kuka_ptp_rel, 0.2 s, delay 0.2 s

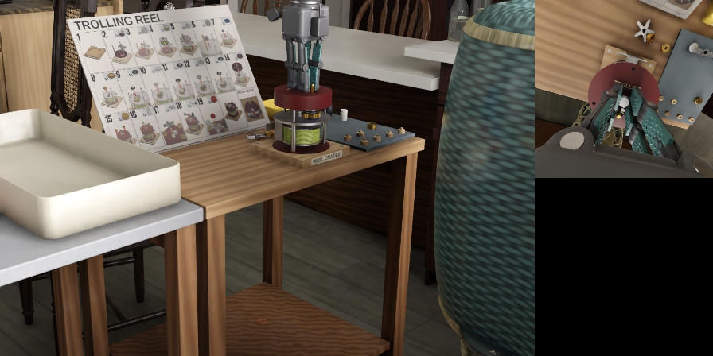R joints 158 20 32 120 -36 -55 52, 588 -97 154, 1 0 -100, -8 -100 0, 16. Torso joints 438. Camera -363 1101 473, 62 -71 -33, -75 -66 1

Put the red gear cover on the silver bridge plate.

PTP_REL {A1 -0.76, A2 -0.60, A3 -0.67, A4 0.73, A5 -0.57, A6 1.87, A7 0.36}
GRIP(8.6)
